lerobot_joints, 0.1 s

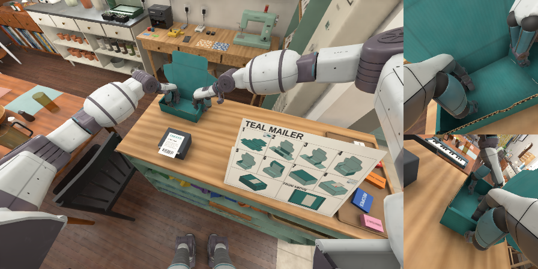R joints 98 32 -118 90 99 -21 -15, 692 3 39, 4 5 -100, 41 91 6, 4, tips 22 43 151, 23 78 154, 9 56 79. L joints 54 40 -53 88 54 -55 17, 754 162 22, -4 -12 -99, -92 39 -1, 29, tips 22 -33 152, 30 -80 153, 6 -86 152. Torso joints 559. Base. Head 0 56. Camera 101 -1 648, 57 0 -83, 0 -100 0
{"right_j1.pos": 97.6, "right_j2.pos": 31.6, "right_j3.pos": -118.3, "right_j4.pos": 90.2, "right_j5.pos": 99.0, "right_j6.pos": -20.9, "right_j7.pos": -14.9, "right_grip.pos": 3, "right_thumb_x.pos": 21.7, "right_thumb_y.pos": 43.1, "right_thumb_z.pos": 150.8, "right_index_x.pos": 23.5, "right_index_y.pos": 78.4, "right_index_z.pos": 153.7, "right_middle_x.pos": 9.1, "right_middle_y.pos": 56.1, "right_middle_z.pos": 79.0, "left_j1.pos": 54.2, "left_j2.pos": 39.7, "left_j3.pos": -53.5, "left_j4.pos": 88.4, "left_j5.pos": 53.5, "left_j6.pos": -55.0, "left_j7.pos": 17.4, "left_grip.pos": 25, "left_thumb_x.pos": 21.7, "left_thumb_y.pos": -32.9, "left_thumb_z.pos": 152.4, "left_index_x.pos": 29.8, "left_index_y.pos": -79.5, "left_index_z.pos": 153.4, "left_middle_x.pos": 6.2, "left_middle_y.pos": -85.8, "left_middle_z.pos": 152.4, "t1.pos": 559.2, "forward.pos": 0.0, "left.pos": 0.0, "turn_left.pos": 0.0, "pan.pos": 0.0, "tilt.pos": 56.0}

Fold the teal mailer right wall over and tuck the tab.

{"right_j1.pos": 97.1, "right_j2.pos": 31.2, "right_j3.pos": -118.0, "right_j4.pos": 89.0, "right_j5.pos": 99.5, "right_j6.pos": -21.7, "right_j7.pos": -16.2, "right_grip.pos": 0, "right_thumb_x.pos": 24.7, "right_thumb_y.pos": 69.1, "right_thumb_z.pos": 140.9, "right_index_x.pos": 28.9, "right_index_y.pos": 47.9, "right_index_z.pos": 141.7, "right_middle_x.pos": 9.1, "right_middle_y.pos": 56.1, "right_middle_z.pos": 79.7, "left_j1.pos": 54.0, "left_j2.pos": 39.1, "left_j3.pos": -53.5, "left_j4.pos": 86.8, "left_j5.pos": 54.0, "left_j6.pos": -53.7, "left_j7.pos": 16.4, "left_grip.pos": 11, "left_thumb_x.pos": 21.7, "left_thumb_y.pos": -38.3, "left_thumb_z.pos": 151.4, "left_index_x.pos": 29.8, "left_index_y.pos": -80.8, "left_index_z.pos": 153.5, "left_middle_x.pos": 6.2, "left_middle_y.pos": -83.7, "left_middle_z.pos": 153.4, "t1.pos": 554.3, "forward.pos": 0.0, "left.pos": 0.0, "turn_left.pos": 0.0, "pan.pos": 0.0, "tilt.pos": 55.9}
